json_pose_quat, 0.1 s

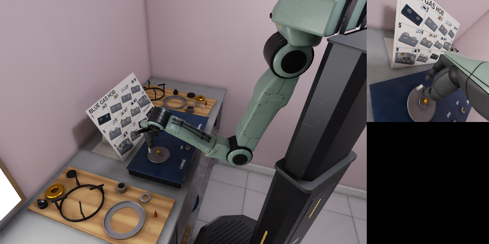R 441 312 125, 4 -1 -100, 98 -20 4, 10, tips 19 35 149, 21 77 150, 8 52 90, -13 48 79. Base. Camera -322 630 865, 66 -44 -61, -54 -84 1
{"arm": {"position": [0.441, 0.312, 0.125], "rotation": [0.014, 0.775, 0.631, 0.011], "gripper": 0.010, "thumb": [0.019, 0.035, 0.149], "index": [0.021, 0.077, 0.150], "middle": [0.008, 0.052, 0.090], "ring": [-0.013, 0.048, 0.079]}, "base": [0.000, 0.000, 0.000]}

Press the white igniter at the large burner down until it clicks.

{"arm": {"position": [0.427, 0.315, 0.125], "middle": [0.008, 0.052, 0.089], "ring": [-0.013, 0.049, 0.079]}}
